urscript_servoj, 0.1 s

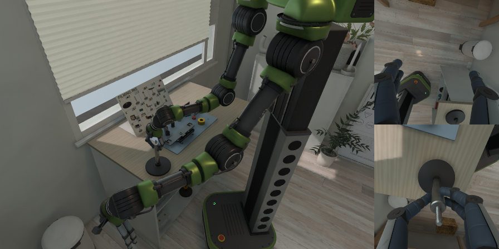R joints -25 10 83 -31 -68 -126, 547 -56 957, -2 0 -100, -92 40 2, 14, tips 0 -16 143, 12 13 144, -12 16 145. L joints 26 31 61 38 -71 109, 671 438 1020, 9 3 -100, 79 -61 6, 126, tips 0 75 145, 12 -74 147, -12 -74 147. Torso joints 823. Base. Camera 465 862 1803, -7 -79 -60, -100 9 1
servoj([-0.4430, 0.1719, 1.4517, -0.5395, -1.1865, -2.1999]) # right
rq_move(227) # right
set_thumb([0.000, -0.016, 0.143]) # right
set_index([0.012, 0.013, 0.144]) # right
set_middle([-0.012, 0.016, 0.145]) # right
servoj([0.4574, 0.5412, 1.0717, 0.6697, -1.2325, 1.8975]) # left
rq_move(0) # left
set_thumb([0.000, 0.075, 0.145]) # left
set_index([0.012, -0.074, 0.147]) # left
set_middle([-0.012, -0.074, 0.147]) # left
set_torso([0.823])
set_base([0.000, 0.000, 0.0000])

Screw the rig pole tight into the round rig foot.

servoj([-0.4807, 0.2737, 1.3153, -0.6917, -1.5145, -1.6757]) # right
rq_move(255) # right
set_thumb([0.000, 0.003, 0.135]) # right
set_index([0.012, 0.001, 0.140]) # right
set_middle([-0.012, -0.003, 0.138]) # right
set_base([0.000, 0.000, -0.0001])
